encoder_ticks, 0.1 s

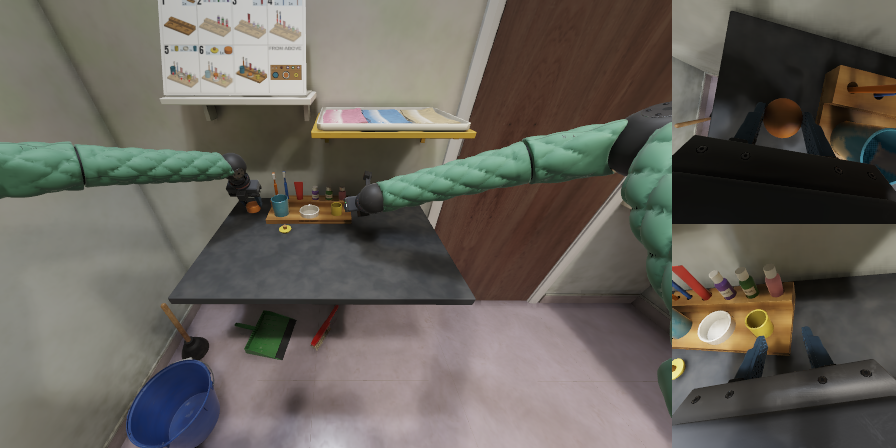R joints 109 35 -122 111 33 -49 -86, 880 -66 87, 79 20 -57, 25 -97 0, 49. L joints 107 47 -119 90 82 -55 -133, 953 343 56, 43 0 -90, 0 -100 0, 51. Torso joints 538. Base. Head 0 34. Camera 153 1 514, 82 0 -57, 0 -100 0
3288,2442,657,3309,2424,1495,1073,49,3265,2578,693,3070,2986,1425,534,51,538,0,0,2048,2048,2440

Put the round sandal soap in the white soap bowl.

3288,2442,657,3309,2424,1495,1073,49,3292,2598,679,3133,2971,1414,575,45,538,0,0,2048,2049,2440
